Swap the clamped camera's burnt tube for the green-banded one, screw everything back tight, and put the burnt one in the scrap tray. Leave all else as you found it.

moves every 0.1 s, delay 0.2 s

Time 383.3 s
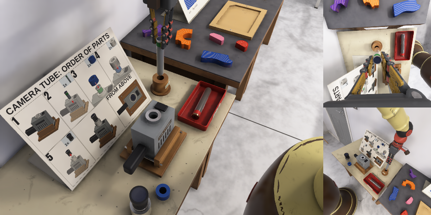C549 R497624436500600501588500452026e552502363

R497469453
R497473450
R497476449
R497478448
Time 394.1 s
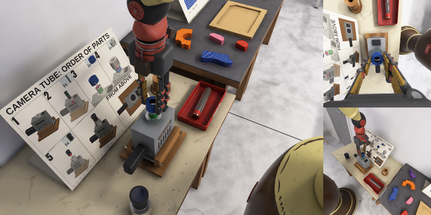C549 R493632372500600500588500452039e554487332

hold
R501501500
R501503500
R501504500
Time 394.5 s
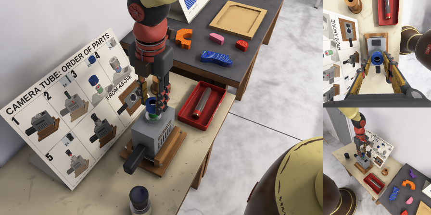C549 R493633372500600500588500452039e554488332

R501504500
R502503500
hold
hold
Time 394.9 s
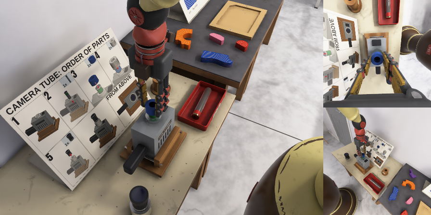C549 R493635372500600500588500452039e553489333

hold
hold
R501503500
R502507500
R502509501
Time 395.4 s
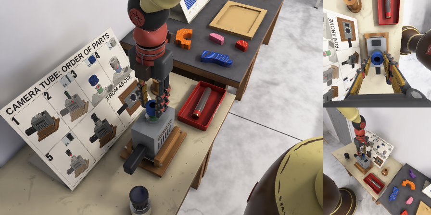C549 R493636372500600500588500452039e552489333

R502506501500500500517
R501503501
R502500500
hold
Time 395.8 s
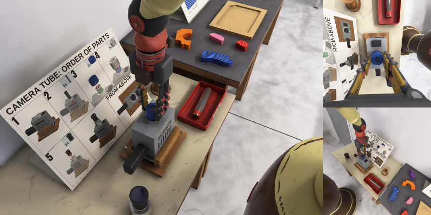C549 R493639372500600500588500452039e551490334

hold
hold
hold
hold
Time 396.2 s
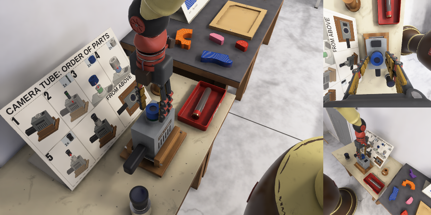C549 R493639372500600500588500452056e550491335

hold
R501486500
R501474497500499500518
R498470482500495500500
R497477465499491500500
R494487452499487500500
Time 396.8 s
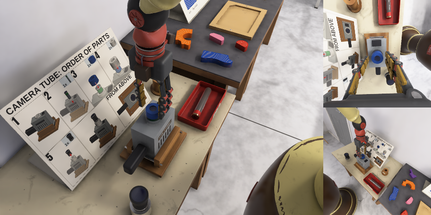C549 R493633371500600500588500453056e555487330

R492495446500485500500
R492499443500485500500
R491499443499485500500
R493502444498485500500
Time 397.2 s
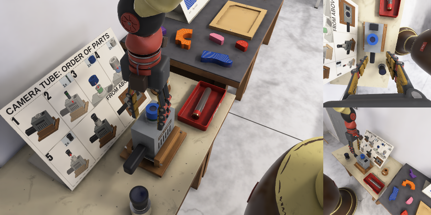C549 R491628353500600501595500468064e557484322

R493507446499484500500
R495520454499483500500
R496535464498484501500
R498543479498487501500
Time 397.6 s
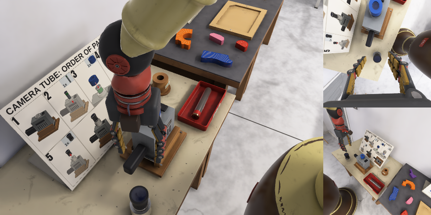C549 R487630330500600501599500490074e556484313

R500542492499490500500
R502532499499493500500
R502521500499496501500
R502510500
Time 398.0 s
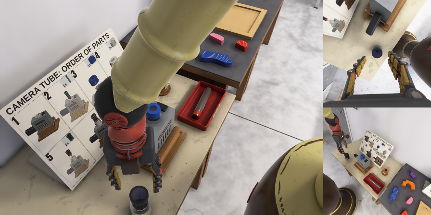C549 R485648319501600501599499511074e541492311

hold
hold
hold
R501508501
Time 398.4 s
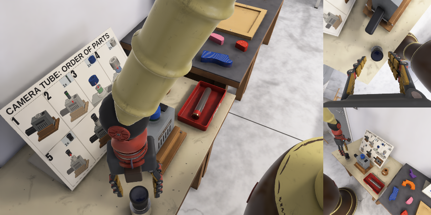C549 R485652319500600500599500513074e539494312

R502518500
R502526500
R501529500
R501531500
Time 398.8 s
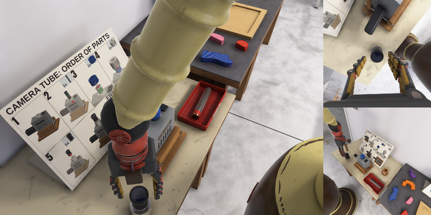C549 R485656319500600500599500513074e537496312

R502531500
R502528500
R502524500500499501473
R502518500
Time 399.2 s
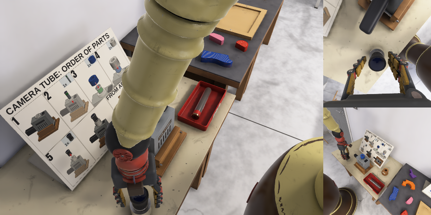C549 R485671319500600500599500513074e525507314

R501512500
R501505500
hold
hold
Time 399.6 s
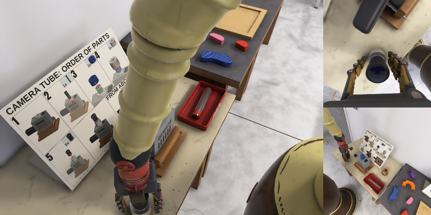C549 R485679319500600500599500514074e522512315

hold
hold
hold
hold
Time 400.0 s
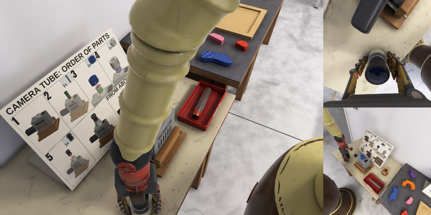C549 R485679319500600500599500514057e521512315

hold
R501487500
R501473500500500500490
R501459501500497500500
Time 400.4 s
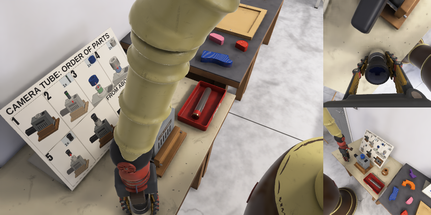C549 R485679319500600500599500514054e521512315

R501450501500493500500
R501444501500490500500
R500441501500489500500
R500440502500488499500
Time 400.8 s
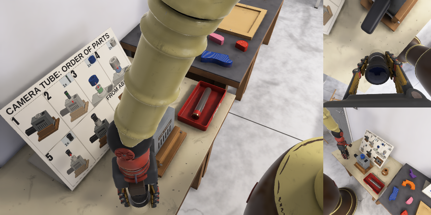C549 R485662319499600500598501520054e536498313

R501441506500487499500
R503446517500487499500
R505453530499486500500
R507466544499486500500
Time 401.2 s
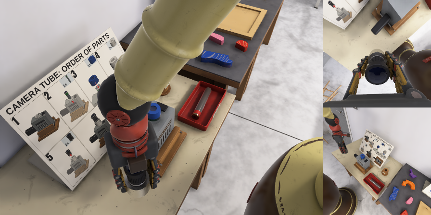C549 R486638321499600500593500537054e553486311

R509480553500487499500
R510491557501489499500
R510496557501490500500
R510498556501490500500
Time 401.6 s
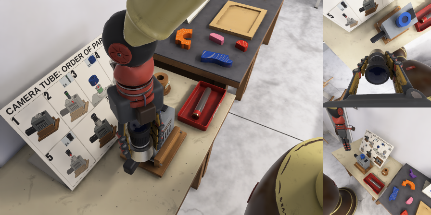C549 R488626337499600499585501553054e559483316

R510498555502491500500
R509500548502492500500
R508502539501493500500
R505506524
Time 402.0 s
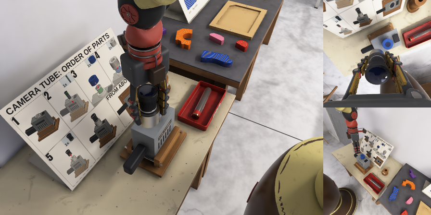C549 R492626360500600499577501564054e558484325

R502509512501498500500
R502507503
hold
hold
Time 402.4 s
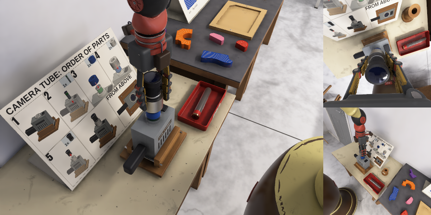C549 R493629372500600499572500569054e556487331

hold
hold
R501503501
R500507500
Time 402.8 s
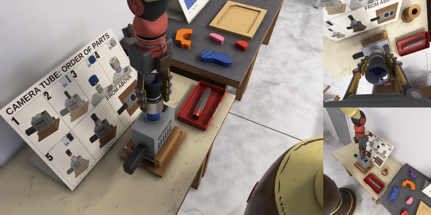C549 R493630372500600500572500569054e556487331

R501511500
R501512500
R502512500
R502510500
